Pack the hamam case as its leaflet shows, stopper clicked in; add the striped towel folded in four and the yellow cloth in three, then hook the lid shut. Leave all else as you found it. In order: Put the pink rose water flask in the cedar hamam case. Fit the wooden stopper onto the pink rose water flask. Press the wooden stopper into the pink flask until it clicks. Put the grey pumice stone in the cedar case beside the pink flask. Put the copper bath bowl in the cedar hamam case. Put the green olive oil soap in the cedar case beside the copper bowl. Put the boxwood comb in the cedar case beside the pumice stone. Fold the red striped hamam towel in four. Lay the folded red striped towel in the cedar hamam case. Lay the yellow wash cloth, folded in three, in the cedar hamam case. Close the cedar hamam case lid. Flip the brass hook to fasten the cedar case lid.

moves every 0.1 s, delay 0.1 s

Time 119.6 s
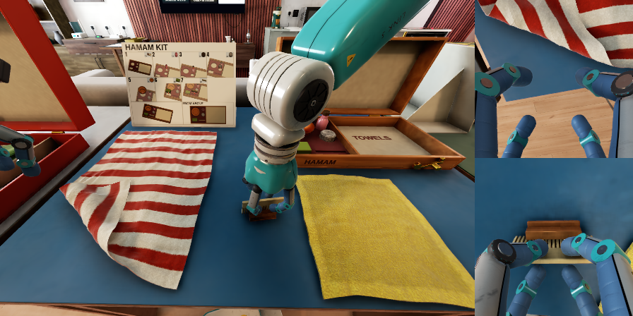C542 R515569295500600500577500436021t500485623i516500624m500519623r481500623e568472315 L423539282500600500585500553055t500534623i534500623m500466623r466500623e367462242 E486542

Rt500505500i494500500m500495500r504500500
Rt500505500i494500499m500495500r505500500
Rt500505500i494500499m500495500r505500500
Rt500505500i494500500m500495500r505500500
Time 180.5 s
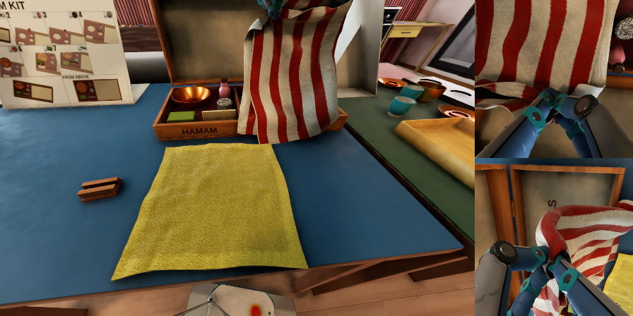C545 R552503362496596526437518424003t500490619i498500624m500506623r489500616e592456286 L519506358515590541440541431001t500503623i504500627m500488619r490500616e444457309 E508545

R502530528517501501500 L492531529509500497500
R502530527517501501500 L492530528511499497500
R502528526517501501500 L491528527512499496500
R502525525518500501500 L492526525514499496500
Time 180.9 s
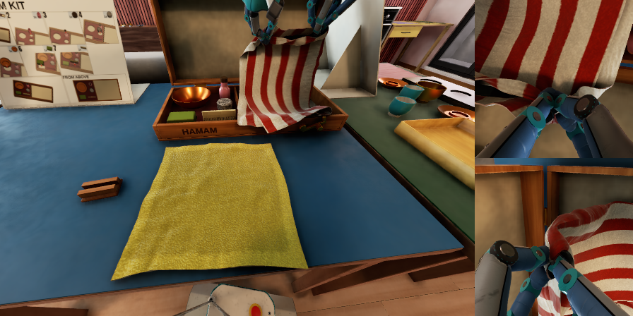C545 R550515375494587548436534431003t500490619i498500624m500506623r489500616e591465287 L517518371519582554442554438001t500503623i504500627m500488619r490500616e443466309 E508545

R502522524517500501500 L492523524515499496500
R503518523516501500500 L492518523514499495500
R502511522514501500500 L493512522512499496500
R502504518511501500500 L493506518510499497500
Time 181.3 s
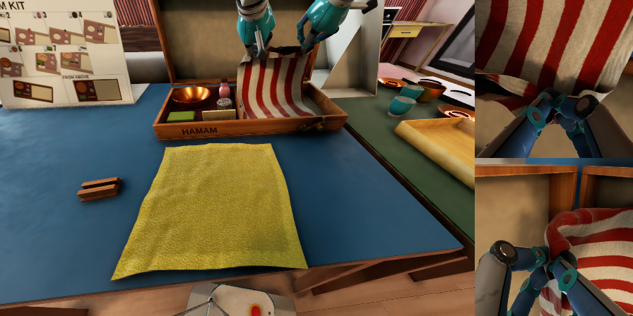C545 R549524385492573567435548440003t500490619i497500624m500506623r489500616e589473287 L516527382524568569447569450001t500503623i504500627m500488619r490500616e443474309 E508545

R504499514507501500500 L494500513507500498500
L494498507
hold
R505499501501501499500 L495500500501499500500
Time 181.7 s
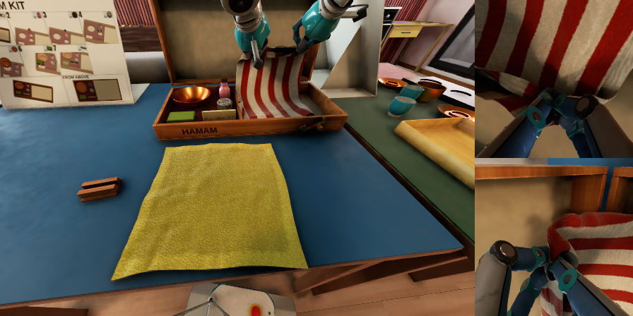C545 R549524390491568573435552444003t500490619i497500624m500506623r489500616e586475288 L516527387526562574449574456001t500503623i504500627m500488619r490500616e444475308 E508545

hold
hold
hold
R506501497497502499500 L496501498497499501500
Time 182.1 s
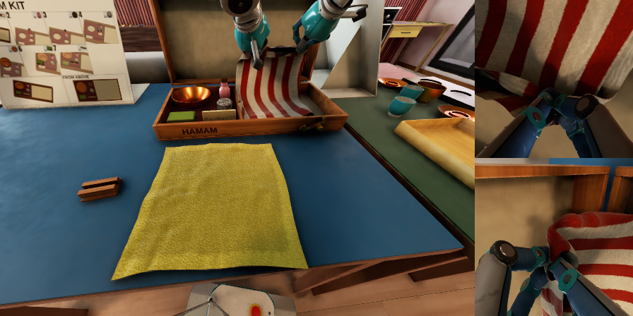C545 R549524390491567573435552445003t500490619i497500624m500506623r489500616e586475288 L516527387526561575449574457001t500503623i504500627m500488619r490500616e443475309 E508545

R507504493493502498500 L496501494493499502500
R507507487487501497500 L497501487487499505500
R508511481481501497500 L498503480481498507500
R509515473477501497500 L499509473478498508500
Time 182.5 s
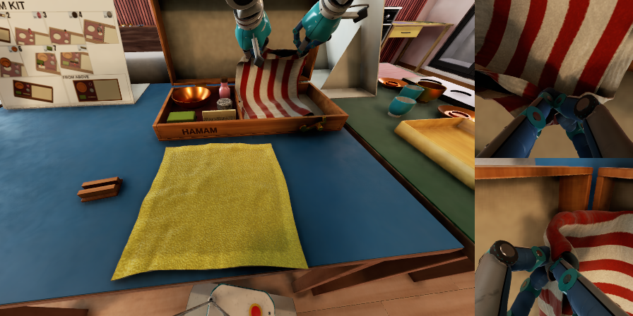C545 R549527386493577563436545438003t500490619i497500624m500506623r489500616e584474288 L516528383523573565445565447001t500503623i504500627m500488619r489500616e446472308 E508545

R509520466475501496500 L499515467477499508500
R510525463475501496500 L500522463477499508500
R510528462475501496500 L500527462478499508500
R510529465477501496500 L499529465481499507500
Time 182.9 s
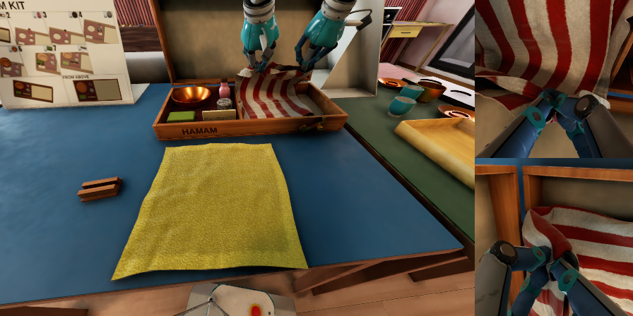C545 R551537371496595532437522425003t500490619i497500624m500506623r489500616e582476289 L518536367513592537440537430001t500503623i504500627m500488619r490500616e454475306 E508545

R508527470479501496500 L498526470485499506500
R507521478485501497500 L497520479489499505500
R507513486490501498500 L496512487493499503500
R507506493495501498500 L496505494497499502500
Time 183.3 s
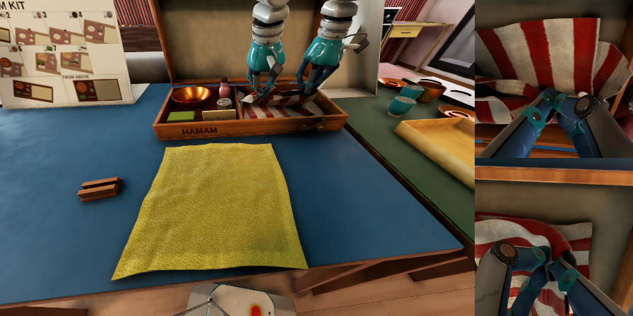C545 R552547360498600506437504422003t500490620i497500624m500506623r489500616e575480289 L519546356507598518438518424001t500503623i504500627m500488619r490500616e459479304 E508545

hold
hold
hold
R504504501503501499500 L493505499499499501500
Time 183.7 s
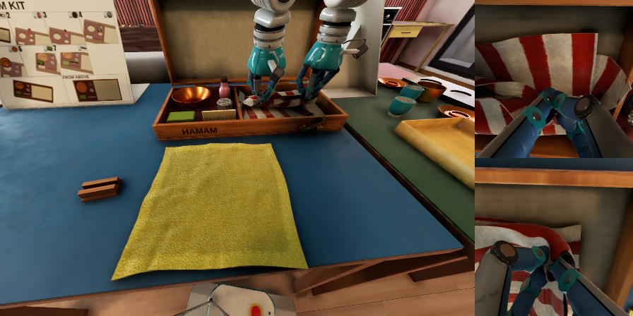C545 R552548359498600503437502422003t500490620i497500624m500506623r489500616e575480289 L519547355507598516437517424001t500503623i504500627m500488619r490500616e459479304 E508545

R502509502506501499500 L492510497498499502500
R503514501507500499500 L492514495498499502500
R503516499506500499500 L493516494498499502500
R504514497504501499500 L493514493
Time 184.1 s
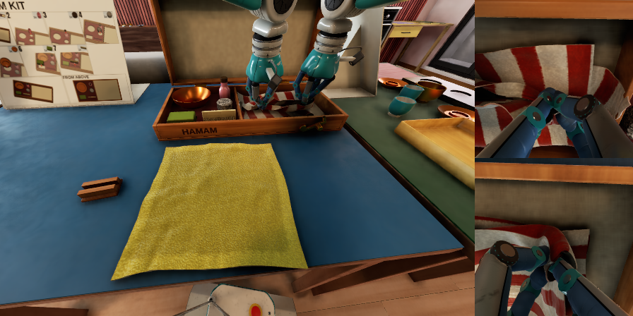C545 R550553359498599512438508422003t500490619i497500624m500506623r489500616e579483288 L518553353505599514438514423002t500503623i504500627m500488619r490500616e459482303 E508545

R506511496 L494510494
R506506497 L495505497
hold
hold
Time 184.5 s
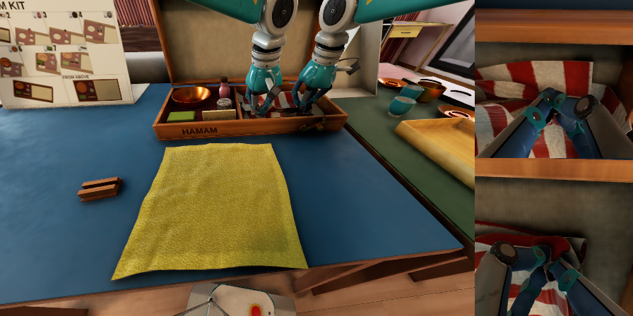C545 R550556358497599513437509423003t500490619i497500624m500506623r489500616e581484287 L518556351505599513437514423002t500503623i504500627m500488619r490500616e459484303 E508545

hold
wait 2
R507500499i456500447 L494500498t500467470i448500442m500533471r526500480
R508500498t500516487i465500465m500468468r522500486 L494500497t500477480i458500461m500525481r518500488
R509500498t500497499i486500486m500493491r501500501 L493500497t500499494i479500482m500504497r499500501
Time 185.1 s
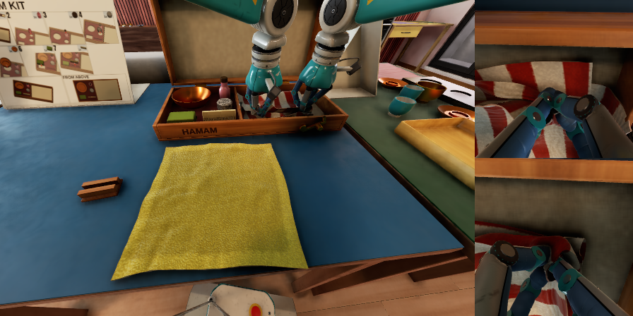C545 R550556358497599513437509423003t500490620i497500624m500506623r489500616e582484287 L518556351505599513438514423002t500503623i504500627m500488619r489500616e458484303 E508545

R509500498t500481503i513500497m500521500r483500506 L493501497t500525500i505500494m500484504r482500507
R507500497t500479503i536500499m500525501r478500507 L493500496t500525500i526500496m500480504r478500507
R504500496t500481503i540500498m500521502r477500506 L495500496t500526501i535500496m500481503r477500506
R502500496t500493501i529500500r489500502 L498499496t500512500i528500499m500489501r489500502
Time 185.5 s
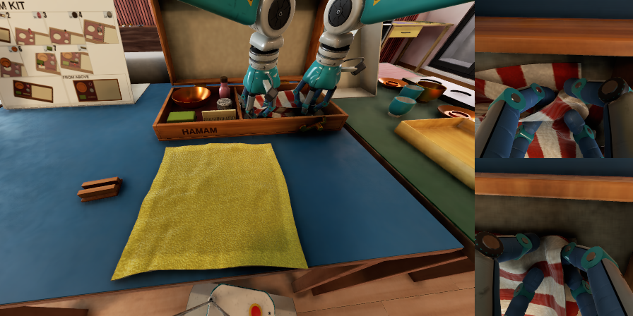C545 R553556357499599513437510423045t500469623i522500622m500527623r470500623e584484287 L516556349504599513438513423044t500528623i522500622m500470623r470500623e455483304 E508545

R502499497i513500500r498500500 L499499496t500504500i512500500m500497500r497500500
R502499496t500502500i502500502r502500500 L498499496i501500502m500501500r501500500
R501497496t500505499i494500500m500492498r507500498 L498498496m500502500
R501492498t500511496i484500496m500482494r516500495 L499492497t500499500i498500501r501500500
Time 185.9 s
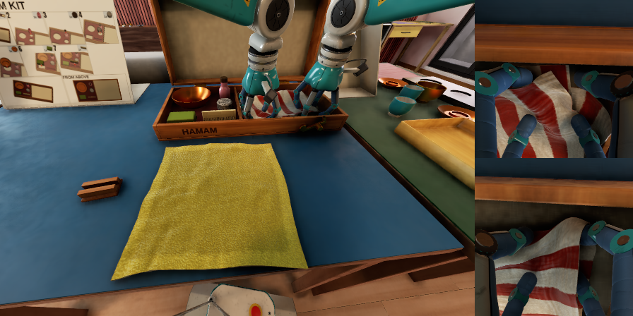C545 R554556356499599513437510423048t500469623i532500622m500530623r469500623e587484286 L515556348504599513438513423052t500532623i533500623m500467623r467500623e454483305 E508545

R500485499t500515495i479500493m500477491r521500492 L500485498
R498476498t500509498i488500497m500487496r512500497 L499476498
R495470495t500502501i497500501m500497501r503500501 L494470497499500500500e487487506
R484470487499501500500t500487504i516500506m500520507r483500506 L480471489498501500500
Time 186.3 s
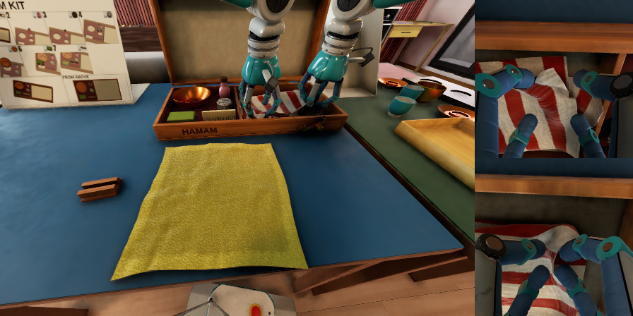C545 R553547355499599514437510423018t500481620i516500618m500512617r485500618e590478286 L514547347504599513438513423050t500532623i532500623m500468623r468500623e450478307 E508545

R470476477497501500500i516500505 L466477481497501501500
R462483472496501500500t500491502 L456484476497501501500
R461490470496502500500 L454490474496502501500
R461496469496502500500m500503500 L454496473496502501500
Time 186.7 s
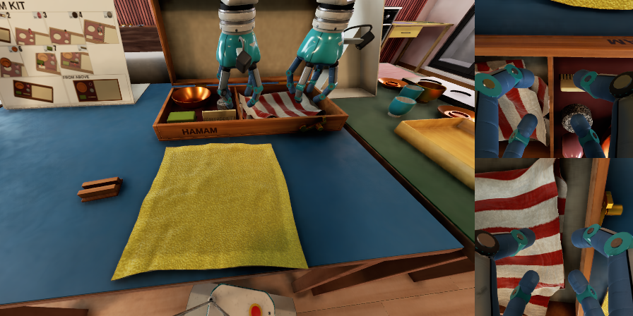C545 R539540344500600509435507424049t500469623i531500623m500530623r469500623e588474287 L497540338503600509436509424050t500532623i532500623m500468623r468500623e429473310 E508545

R461499468496502500500 L454499473496502501500
R460502468496502500500 L453502474495502502500
R461506469496501500500 L454506474495501502500
R466512473496501500500 L460512477496501501500
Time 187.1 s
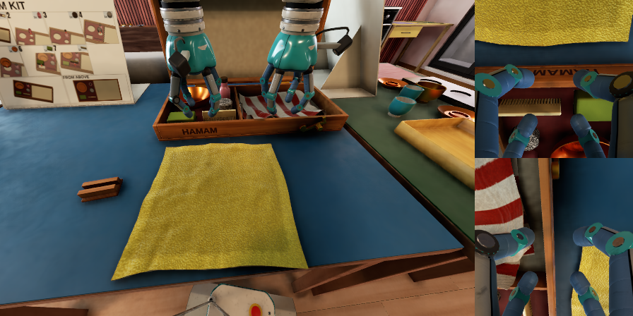C545 R522542330500600503433502426050t500468623i532500623m500532623r469500623e581475289 L477541327501600503434503425050t500532623i532500623m500468623r468500623e408472306 E508545

R472515477497501500500 L467516481497501501500
R482515485498501500500 L478515487498501501500
R491512493 L490512493
R497507497 L497506497
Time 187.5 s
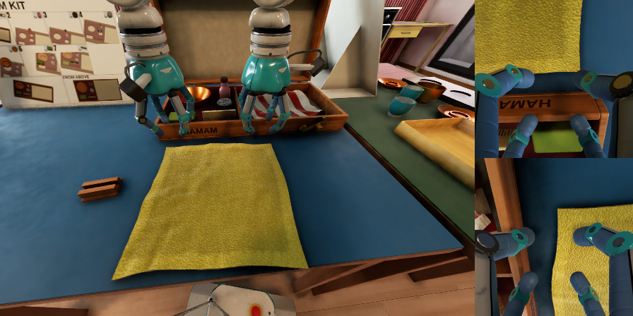C545 R513548324501600500432500426050t500468623i532500623m500532623r469500623e575479289 L467548321500600500433500426050t500532623i532500623m500468623r468500623e400474303 E508545

L499501500
L500499500
hold
R500499499 L500499499
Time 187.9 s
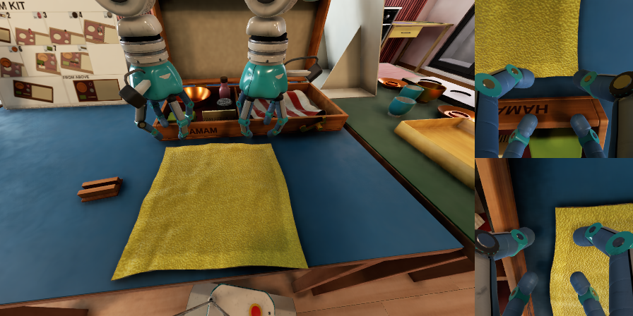C545 R513549323500600500432500426050t500468623i532500623m500532623r469500623e574480289 L467549321500600500433500426050t500532623i532500623m500468623r468500623e400474303 E508545

R500503496 L501503496
R500508493 L503508492
R500514490 L504514489
R499518488 L505518488
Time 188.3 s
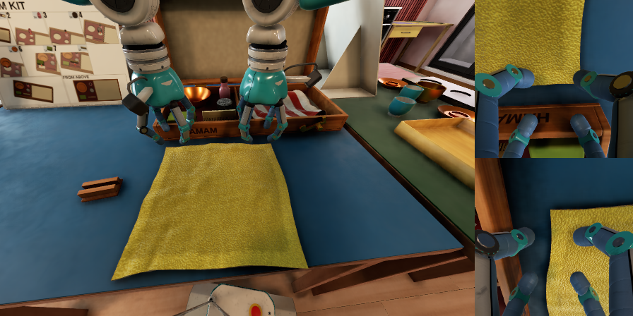C545 R513553321501600500432500426050t500468623i532500623m500532623r469500623e575482288 L467553319500600500433500426050t500532623i532500623m500468623r468500623e401477303 E508545

R499518491 L504518491
R499515495 L501515495
R500512498 L500512498
R500509499 L500510500
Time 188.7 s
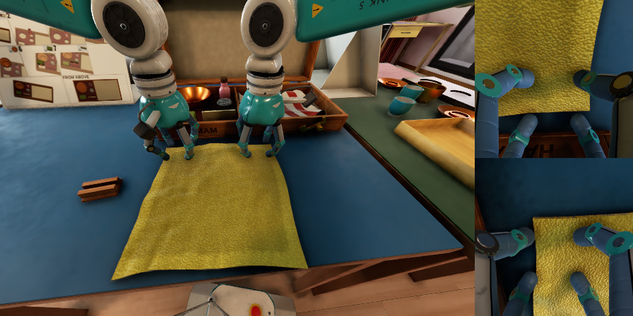C545 R513560319501600500432500426050t500468623i532500623m500532623r469500623e574486288 L469560317500600500433500426050t500532623i532500623m500468623r468500623e402481303 E508545

R500507499
L499506500
Lt500500501
hold
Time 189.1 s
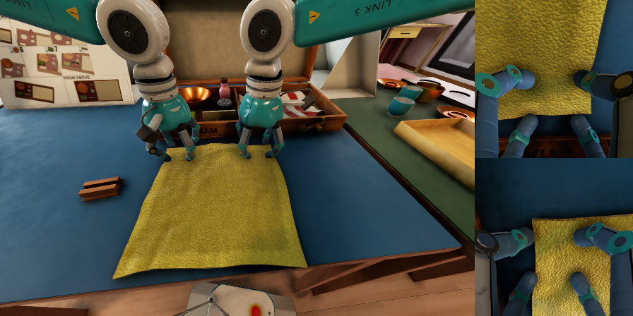C545 R513560319501600500432500426050t500468623i532500622m500531622r469500623e574486288 L469560317500600500433500426050t500532623i531500622m500469623r468500623e402482303 E508545

Rt500504500i497500501m500497501r504500500 L499505500t500497501i497500501m500503501r504500500
R500504499t500505500i496500501r505500500 L500504499t500496501i496500501m500504501r505500500
R500503499t500505500m500496501 L500503499t500495500m500505500r505500500
R500503500t500505500i496500501m500496501r505500500 L500504500t500494500i495500500m500506500r505500500
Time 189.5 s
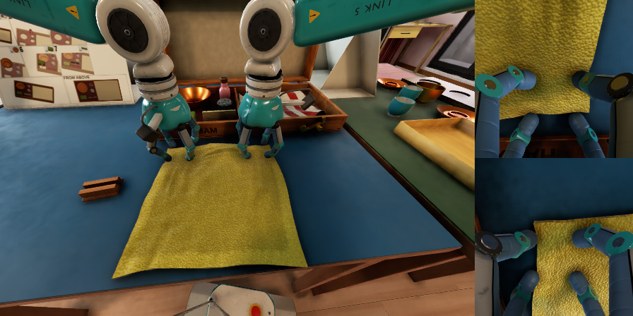C545 R512560319500600499432500426043t500473623i529500623m500529623r472500623e574486288 L469560317500600500433500426044t500529623i529500623m500471623r472500623e402482303 E508545

R499503500t500505500i496500500m500495500r505500500 L501504500t500494500i495500500m500506500r505500500
R499503500t500505500i496500500m500495500r505500500 Lt500495500i495500500m500505500r505500500
R499503500t500505500i496500500m500495500r505500500 L501504500t500495500i495500500m500505500r505500500
R499503500t500505500m500495500r505500500 L501504499t500495500i495500500m500505500r505500500
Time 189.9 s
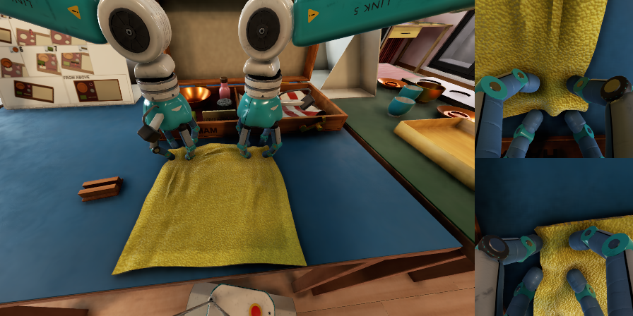C545 R512560318500600499432500426034t500479623i526500623m500526623r477500623e574486288 L470560317500600500433500426033t500523623i525500623m500477623r477500623e403482304 E508545

R499503500t500505500i496500501m500495500r505500500 Lt500495500i495500500m500505500r505500500
R499503500t500505500m500495500r505500500 L500504499t500495500i495500500m500505500r505500500
Rt500505500i496500501r506500500 L500504499t500495500i495500500m500505500r505500500
R499503500t500505500i496500501m500495501r506500500 L500504499t500495500i495500500m500505500r505500500
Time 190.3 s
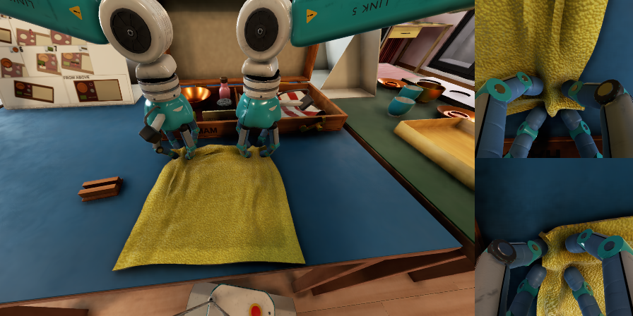C545 R511560318500600499432500426024t500485623i522500623m500522623r482500624e573486288 L470560316500600500433500426021t500517623i521500623m500482623r483500623e403482304 E508545

R499503500t500505500i496500500m500495500r507500499 L500503500t500496500i495500500m500505500r506500500
R499503500t500505500i495500500m500495500r507500499 L500504500t500496500i495500500m500506500r506500500
R499503500t500506500i495500500m500494500r507500499 L501504499t500496500i495500500m500506500r507500499
Rt500506499r507500499 Lt500496500i495500500m500506500r507500499
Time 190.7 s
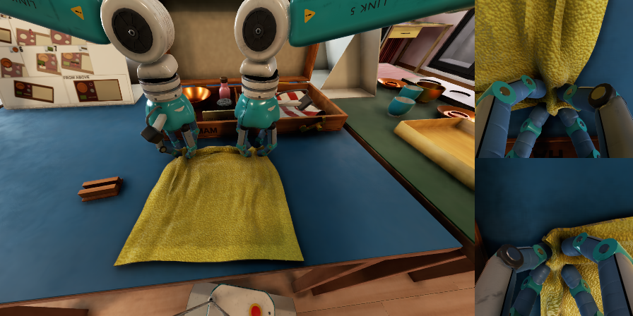C545 R510560318500600500432500426015t500490624i517500623m500518623r487500624e573486288 L471560316500600500433500426013t500512623i517500623m500486624r487500624e404482304 E508545

R500503500t500507499i496500501m500499500r508500499 L500504499t500495500i495500500m500507499r508500499
Rt500503498i496500500m500500499r509500498 Lt500500499i494500500m500502499r505500499
R500503500i495500500r504500498 L500504499t500492496i488500495m500514493r515500492
R500499500t500512494i490500495m500488495r515500492 L499501499t500478486i470500480m500532477r533500475
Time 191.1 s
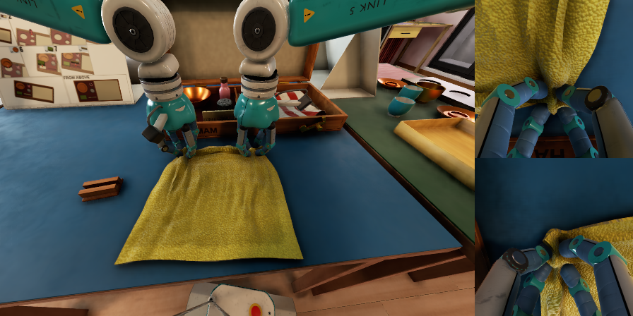C545 R510560318500600500432500426015t500490625i515500623m500518623r488500625e573486288 L471560316500600500433500426011t500512623i515500624m500487624r488500625e404482304 E508545

R500494500t500525484i473500481m500470482r532500476 L499495499t500468475i459500462m500543458r543500456
R501484500t500534472i462500464m500459465r543500456 L499484500t500468472i458500457m500544453r544500451
R501474500t500535468i461500460m500458460r545500450 L499474500
R501474500t500534469m500460461 L499474499r543500453
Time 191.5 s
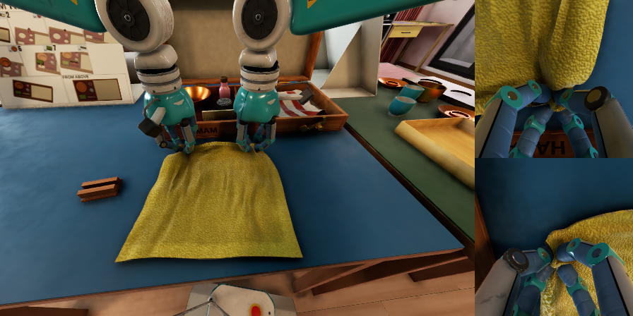C545 R510554318500600500432500426003t500494623i511500621m500510620r490500624e574483288 L471554316500600500433500426004t500509622i512500622m500491623r491500623e403479304 E508545

R501480500m500464465r543500451 L499480499
R501489499 L498489500
hold
R502498500 L499498499
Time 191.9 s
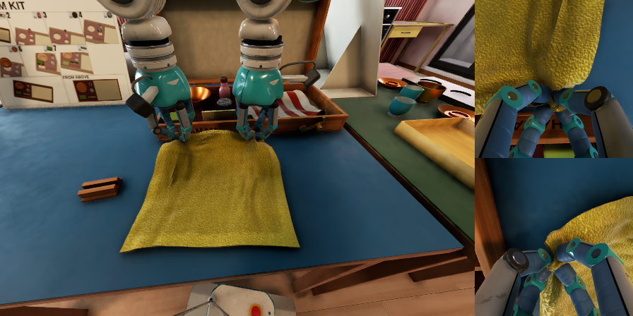C545 R510549317500600500433500426003t500494623i511500621m500510620r490500624e574480289 L471549316500600500433500426004t500509622i512500622m500491623r491500623e402476304 E508545

hold
R502497500 L499498499
R502492499 L500493498
R502485498500500500500 L501485497
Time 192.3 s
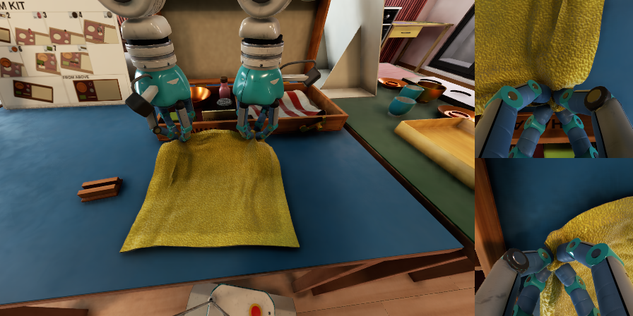C545 R510548317500600500433500426003t500494623i511500621m500510620r490500624e575479289 L472548315500600500433500426004t500509622i512500622m500491623r491500623e403475304 E508545

R504473497500499500500 L502473494500498500500
R505461495500498500500 L504462492500497500500i461500459
R506452495500497500500 L506453492500497501500
R508449496501497499500 L509449493501497501500
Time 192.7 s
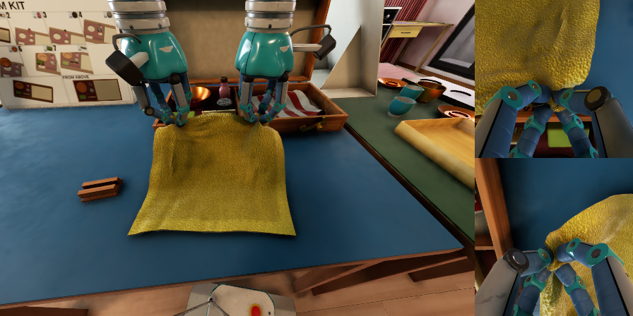C545 R512533316500600500435500424003t500494623i511500621m500510620r490500624e579471290 L473533313500600500435500424004t500509622i512500622m500491623r491500623e403467305 E508545

R512448500502498499500 L513449497502498500500
R515448504502499500500 L516450501502498500500
R519451508503499501500 L520451507503499501500
R523454512504499500500 L523454511504500501500
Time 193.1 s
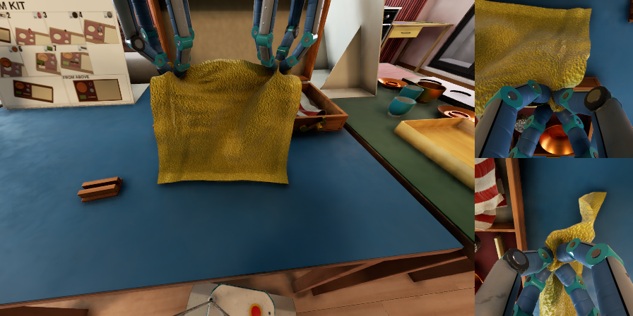C545 R518512318500600504437503423003t500494623i511500621m500510620r490500624e586459288 L480512314499600504437503422004t500509622i512500622m500491623r491500623e408456306 E508545

R525455514505500500500 L524455514505500500500
R525456516505500500500 L525457515505500500500e526474501
R527462520505500500500 L527462520506500500500
R530470526506500501500 L529469526507500499500
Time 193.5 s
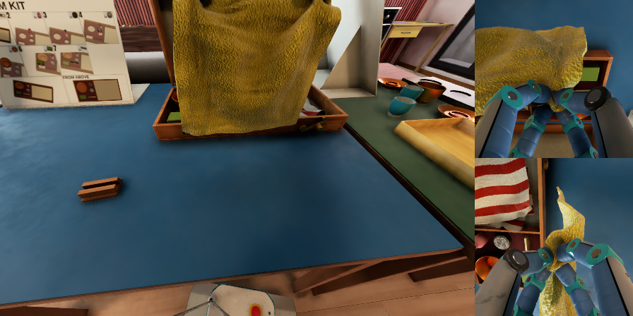C545 R529494325499599511437508423003t500494623i511500621m500510620r490500624e593449285 L491494321499599511437508423004t500508622i512500622m500491623r491500623e420446307 E508545

R532483533507500501500 L531483533507500498500
R531495537508500500500 L530496538507500497500
R530506539507500500500i462500462 L528506540507500496500
R529511540507500500500 L527511540507500496500
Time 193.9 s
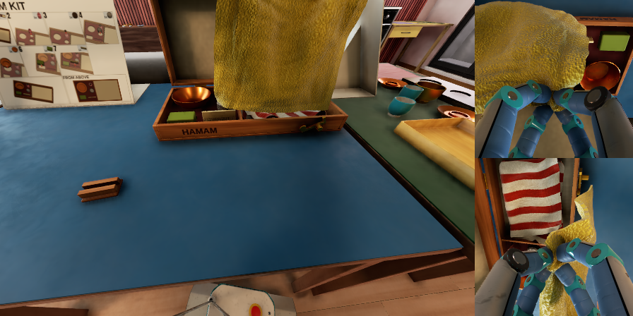C545 R542491341498598521437515424003t500494623i511500621m500510620r490500624e598449283 L505491337504598520438518424004t500508622i512500622m500491623r491500623e433445308 E508545

R528512537507500500500 L525513538507501496500
R524510532506500500500 L522512534506501496500t500470474
R517507523505500500500 L516508525505500497500
R510504514 L509505515504500498500
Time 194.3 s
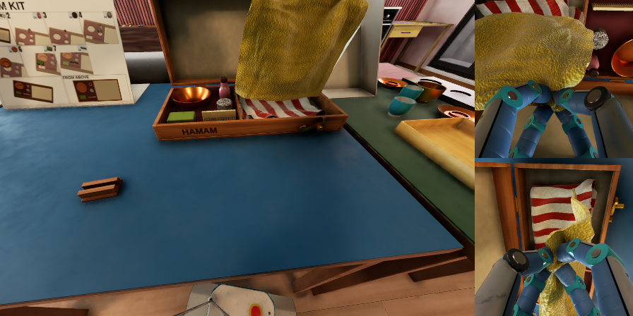C545 R553496355497596529437521425003t500494623i511500621m500510620r490500624e599453283 L515495351509596528439527426004t500508622i512500622m500491623r491500623e444450307 E508545

R505501505502500500500 L504502506
hold
R500498499 L499499500
hold
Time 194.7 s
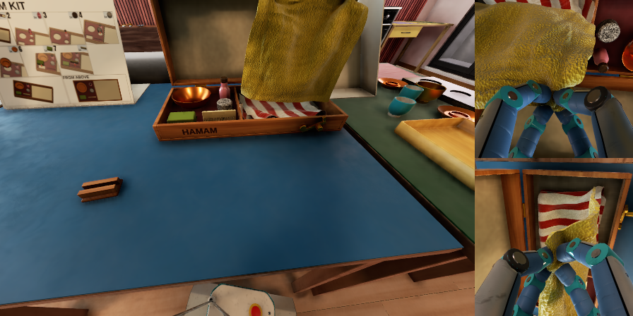C545 R554496357497595530437522426003t500494623i511500621m500510620r490500624e599454283 L516496353510595529439529426004t500508622i512500622m500491623r491500623e445451308 E508545

hold
L499499499
hold
hold
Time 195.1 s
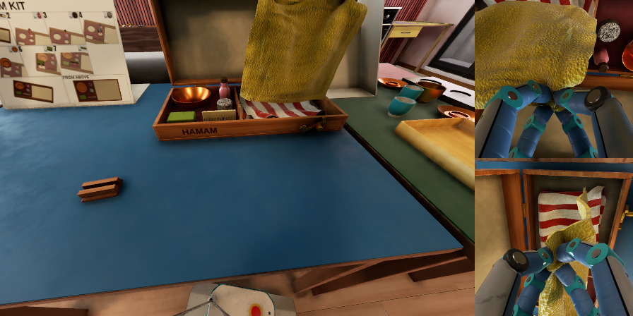C545 R554496357497595530437522426003t500494623i511500621m500510620r490500624e599454283 L516496353510595529439529426004t500508622i512500622m500491623r491500623e445451308 E508545

hold
hold
hold
hold
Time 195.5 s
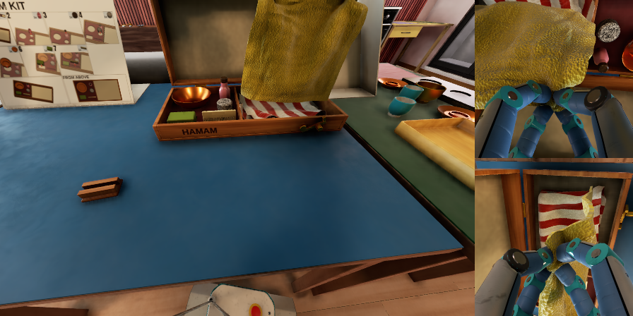C545 R554496357497595530437522426003t500494623i511500621m500510620r490500624e599454283 L516496353510595529439529426004t500508622i512500622m500491623r491500623e445451308 E508545

hold
hold
hold
hold
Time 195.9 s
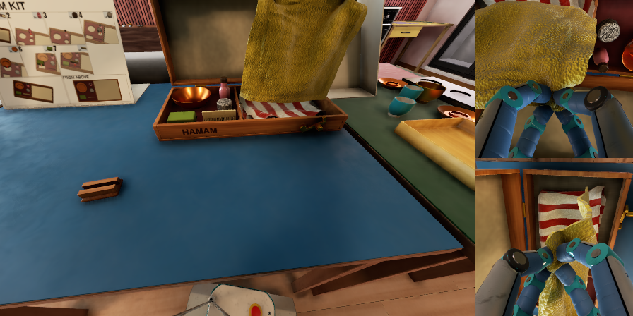C545 R554496357497595530437522426003t500494623i511500621m500510620r490500624e599454283 L516496353510595529439529426004t500508622i512500622m500491623r491500623e445451308 E508545

hold
hold
hold
hold
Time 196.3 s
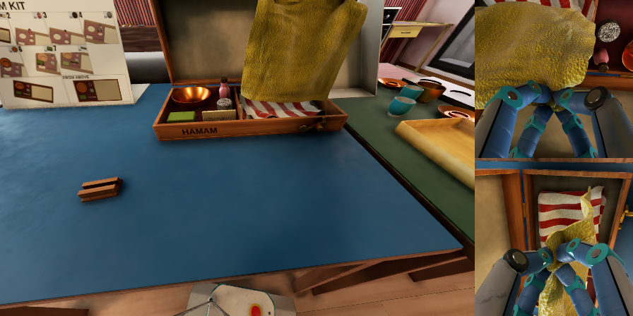C545 R554496357497595530437522426003t500494623i511500621m500510620r490500624e599454283 L516496353510595529439529426004t500508622i512500622m500491623r491500623e445451308 E508545

hold
hold
hold
hold
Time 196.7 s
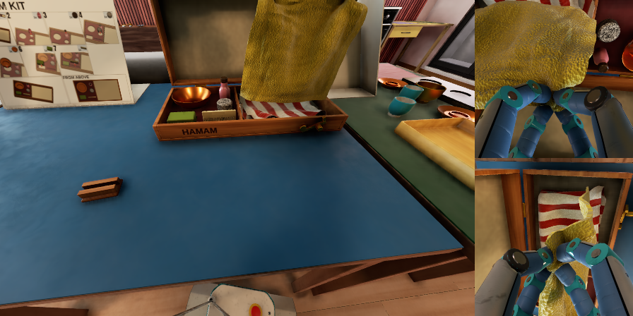C545 R554496357497595530437522426003t500494623i511500621m500510620r490500624e599454283 L516496353510595529439529426004t500508622i512500622m500491623r491500623e445451308 E508545

hold
hold
hold
hold
